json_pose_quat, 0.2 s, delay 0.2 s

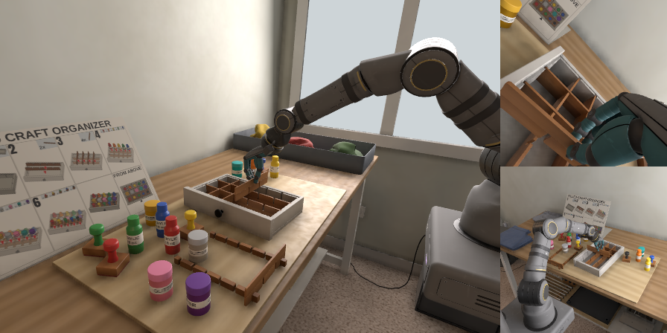R 632 31 111, -2 -4 -100, 99 -15 -2, 0, tips 13 33 105, 19 44 104, 3 46 105. Base. Camera 240 722 421, 48 -82 -32, -85 -52 4
{"arm": {"position": [0.632, 0.031, 0.111], "rotation": [0.007, 0.759, 0.651, -0.020], "gripper": 0.000, "thumb": [0.013, 0.033, 0.105], "index": [0.019, 0.044, 0.104], "middle": [0.003, 0.046, 0.105]}, "base": [0.000, 0.000, 0.000]}

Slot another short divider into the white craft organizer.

{"arm": {"position": [0.632, 0.032, 0.101], "rotation": [0.012, 0.769, 0.638, -0.030], "thumb": [0.013, 0.048, 0.099], "index": [0.017, 0.034, 0.100], "middle": [0.004, 0.042, 0.102]}}
